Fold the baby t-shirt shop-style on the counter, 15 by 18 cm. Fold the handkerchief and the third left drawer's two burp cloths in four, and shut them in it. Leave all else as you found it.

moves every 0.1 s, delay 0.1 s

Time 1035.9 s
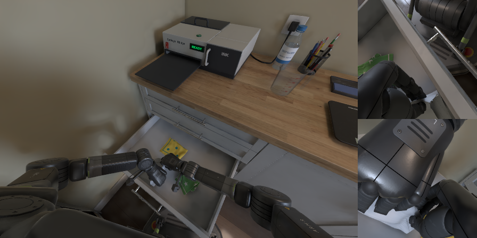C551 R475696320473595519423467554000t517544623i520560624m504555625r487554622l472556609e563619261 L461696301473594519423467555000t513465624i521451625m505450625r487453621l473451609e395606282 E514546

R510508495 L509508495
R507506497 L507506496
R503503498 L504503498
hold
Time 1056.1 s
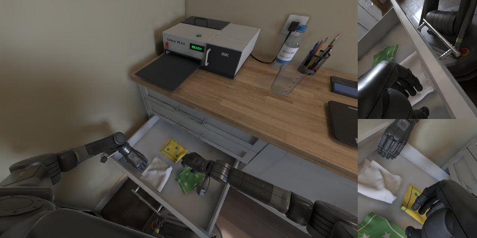C551 R506675310486598511425482563029t515525624i521569625m504569625r487569622l472571609e595612249 L433692320500600500419500558028t515474624i520431625m504432625r488431621l472429609e388599282 E514546

L501466504
L502467503
L502471502
L502477502
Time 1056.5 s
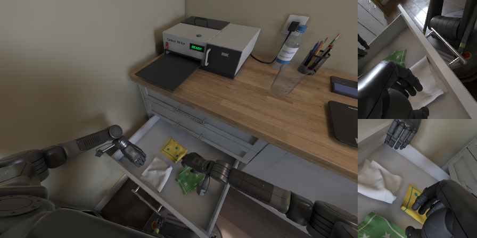C551 R506675310486598511425482563029t515525624i521569625m504569625r487569622l472571609e595612249 L433680321500600500419500558028t515474624i520431625m504432625r488431621l472429609e383592282 E514546

L502483501
L501489500
L500494500
L500497500
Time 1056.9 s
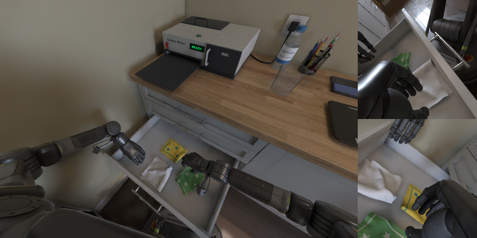C551 R506675310486598511425482563029t515525624i521569625m504569625r487569622l472571609e595612249 L434675322500600500419500558028t515474624i520431625m504432625r488431621l472429609e381590282 E514546

hold
hold
L506500499
L512502499
L520504499
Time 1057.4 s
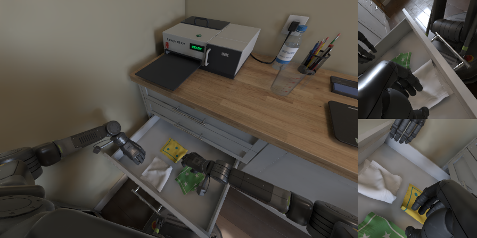C551 R506675310486598511425482563029t515525624i521569625m504569625r487569622l472571609e595612249 L436675322500600500419500558028t515474624i520431625m504432625r488431621l472429609e382591282 E514546

L525506499
L529509499500500501500e514511509
L532511499
L533513499500499500500
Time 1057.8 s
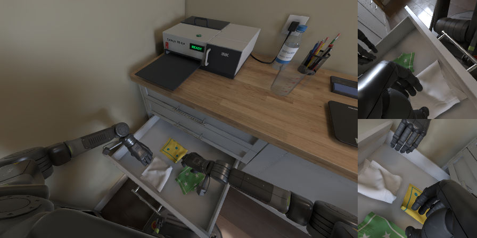C551 R506675310486598511425482563029t515525624i521569625m504569625r487569622l472571609e595612249 L447679321499600500419500558028t515474624i520431625m504432625r488431621l472429609e388595286 E514546

L532514498
L531516498
L530517498
L529519498
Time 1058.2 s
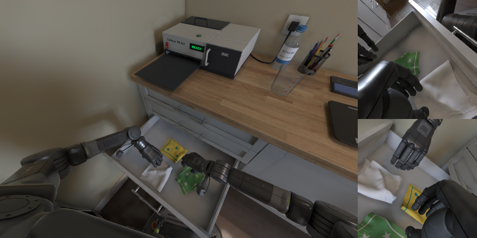C551 R506675310486598511425482563029t515525624i521569625m504569625r487569622l472571609e595612249 L459686321500600499418500557028t515474624i520431625m504432625r488431621l472429609e396602288 E514546

L527520498
L524520498
L520519498
L516516498
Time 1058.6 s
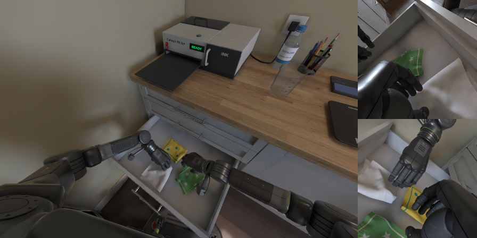C551 R506675310486598511425482563029t515525624i521569625m504569625r487569622l472571609e595612249 L469694320500600499418500557028t515474624i520431625m504432625r488431621l472429609e405608289 E514546

L511511499
L506506499
hold
hold
